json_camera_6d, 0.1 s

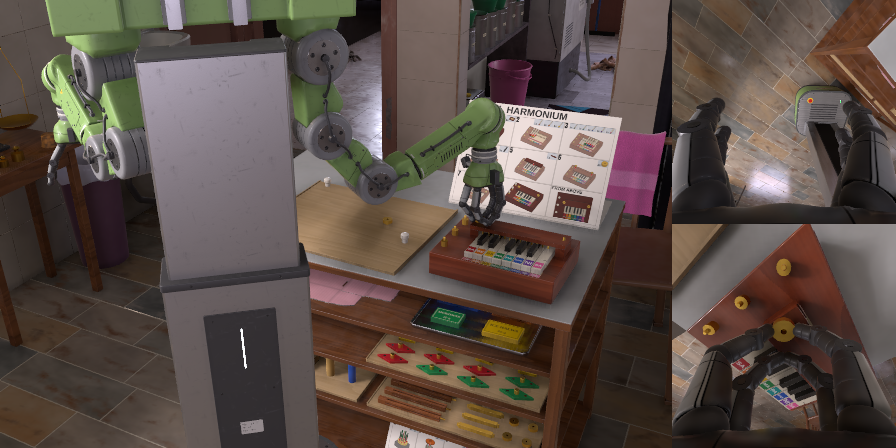R 359 -14 1821, 7 92 39, 91 -22 36, 18, tips 19 -17 146, 18 17 146, -18 5 145, -18 -4 145. L -624 -121 1848, 3 89 45, 99 -10 13, 126, tips 18 74 147, 18 -74 147, -18 -74 147, -18 74 147. Base. Camera 1715, -4 -89 -45
{"right": {"position": [0.359, -0.014, 1.821], "rotation": [-0.417, -0.332, 0.846, 0.906, -0.221, 0.360], "gripper": 0.018, "thumb": [0.019, -0.017, 0.146], "index": [0.018, 0.017, 0.146], "middle": [-0.018, 0.005, 0.145], "ring": [-0.018, -0.004, 0.145]}, "left": {"position": [-0.624, -0.121, 1.848], "rotation": [-0.162, -0.439, 0.884, 0.986, -0.103, 0.130], "gripper": 0.126, "thumb": [0.018, 0.074, 0.147], "index": [0.018, -0.074, 0.147], "middle": [-0.018, -0.074, 0.147], "ring": [-0.018, 0.074, 0.147]}, "base": [0.000, 0.000, 0.000]}

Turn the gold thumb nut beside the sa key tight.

{"right": {"position": [0.359, -0.014, 1.821], "rotation": [-0.406, -0.335, 0.850, 0.912, -0.214, 0.351], "gripper": 0.003, "thumb": [0.019, 0.010, 0.132], "index": [0.018, -0.019, 0.124], "middle": [-0.018, -0.029, 0.121], "ring": [-0.018, 0.030, 0.120]}, "left": {"position": [-0.624, -0.121, 1.848], "rotation": [-0.162, -0.440, 0.883, 0.986, -0.102, 0.130], "gripper": 0.126, "thumb": [0.018, 0.074, 0.147], "index": [0.018, -0.074, 0.147], "middle": [-0.018, -0.074, 0.147], "ring": [-0.018, 0.074, 0.147]}, "base": [0.000, 0.000, 0.000]}
